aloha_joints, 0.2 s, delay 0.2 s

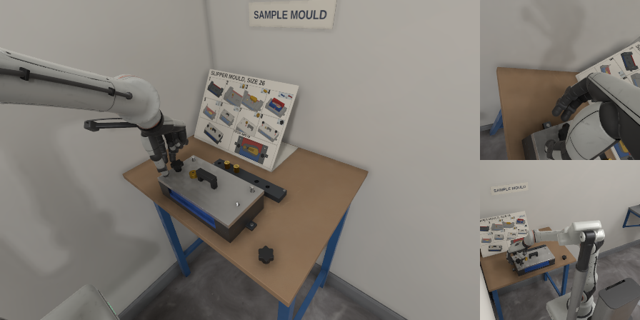R joints -24 -3 122 16 34 -48, 501 268 105, -1 -2 -100, 71 71 -2, 47, tips 21 33 176, 34 100 178, 10 102 179, -14 57 94, -30 55 85. Torso joints 386. Base. Camera 226 -292 525, 60 54 -59, 64 -77 -6
[-0.419, -0.057, 2.130, 0.284, 0.591, -0.841, 0.35, 0.021, 0.033, 0.176, 0.034, 0.100, 0.178, 0.010, 0.102, 0.179, -0.014, 0.057, 0.094, -0.030, 0.055, 0.085, 0.386, 0.000, 0.000, 0.000]

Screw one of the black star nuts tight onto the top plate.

[-0.355, -0.011, 2.089, 0.351, 0.609, -0.959, 0.34, 0.021, 0.032, 0.176, 0.034, 0.100, 0.178, 0.010, 0.101, 0.179, -0.014, 0.057, 0.093, -0.030, 0.055, 0.085, 0.386, 0.000, 0.000, 0.000]
